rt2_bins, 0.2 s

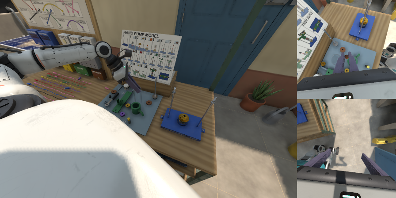R 337 -381 367, 0 0 -100, 0 -100 0, 128. L 411 422 172, 39 -30 -87, -62 -78 -1, 16. Base. Head 45 46. Camera 127 57 559, 50 49 -71, 70 -71 0

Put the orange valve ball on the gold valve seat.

0 128 128 128 128 128 128 0 153 103 141 127 127 154 255 128 128 128 128 128
